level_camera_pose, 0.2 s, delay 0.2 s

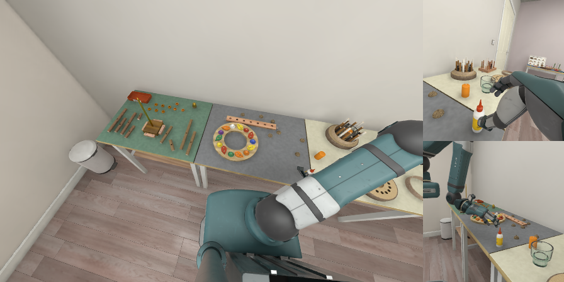R 549 750 264, 27 77 57, 96 -28 -9, 60, tips 15 9 125, 24 84 126, 6 85 126. Base. Camera 873, 0 85 53, 100 0 0
R637687316527577557596472491060t500500500i500500500m500500500 B500500500

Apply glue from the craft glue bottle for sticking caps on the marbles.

R639695313533562571594484470060t500501500
